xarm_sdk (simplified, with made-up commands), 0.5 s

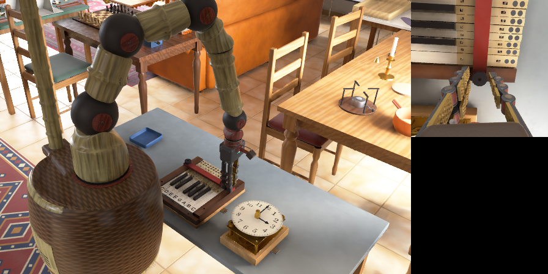R 497 -76 82, 0 0 -100, 97 24 0, 35. Base. Camera -385 -969 1095, 54 64 -54, 77 -64 2
arm.set_servo_cartesian([497.3, -75.9, 82.4, -179.8, 0.1, 103.6])
arm.set_gripper_position(225)
base.move(0.0, 0.0, 0.0)

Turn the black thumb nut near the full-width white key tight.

arm.set_servo_cartesian([497.5, -76.3, 82.0, -179.6, -0.1, 156.0])
arm.set_gripper_position(0)
base.move(0.1, 0.0, 0.0)
